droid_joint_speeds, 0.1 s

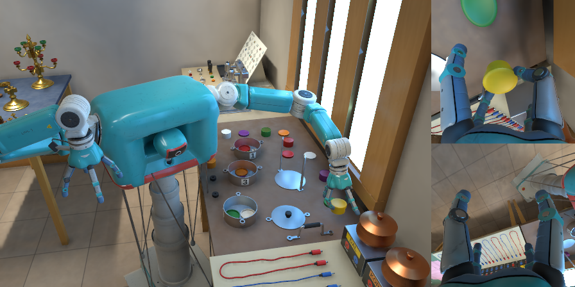R joints 92 86 -50 123 124 -107 -24, 316 -302 1162, 0 0 -100, 0 100 0, 126, tips 0 -73 123, 72 0 123, 0 72 123, -72 0 123. L joints 44 74 -46 89 -104 71 109, 515 468 872, 25 -1 -97, 8 100 1, 49, tips 0 31 123, 77 0 121, 0 -31 123, -83 0 119. Torso joints 436. Base. Camera 1137 -386 1761, -73 41 -54, 51 86 -3

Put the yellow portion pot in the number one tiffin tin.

[0.00, 0.01, 0.00, 0.00, 0.00, 0.00, 0.00, 0.00, 0.000, 0.000, 0.000, 0.000, 0.000, 0.000, 0.000, 0.000, 0.000, 0.000, 0.000, 0.000, 0.03, 0.23, 0.13, 0.18, 0.52, 0.11, -1.39, 0.73, 0.000, 0.000, 0.000, 0.000, 0.000, 0.000, 0.000, 0.000, 0.000, 0.000, 0.000, 0.000, 0.000, 0.000, 0.000, 0.00]
